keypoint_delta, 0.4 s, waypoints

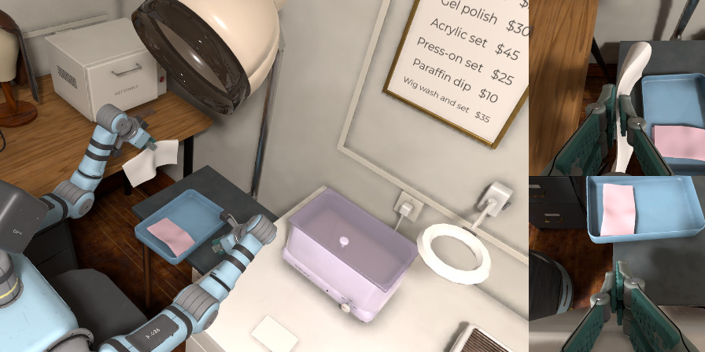R 5 1003 808, -43 82 38, 66 0 75, 0. L -234 882 1086, 30 78 55, 80 12 -59, 4. Camera 1780, 9 66 75, 99 -14 0

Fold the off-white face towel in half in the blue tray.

R500500500500500500500500500 L559556500485514486493516480
